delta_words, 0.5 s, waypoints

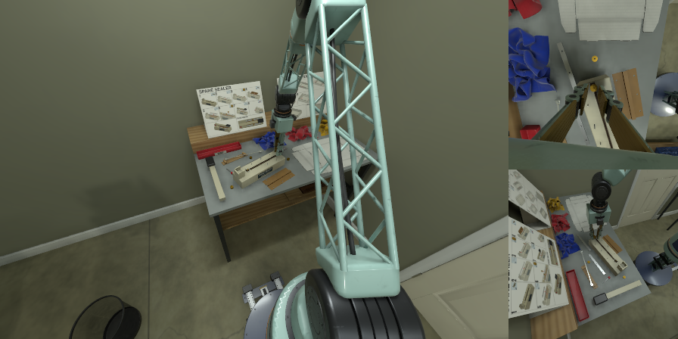R 144 691 848, 0 100 0, 23 0 -97, 27. Camera 792, 0 71 70, 100 0 0

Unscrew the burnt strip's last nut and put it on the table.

R right 0 tipaway 0 close 27
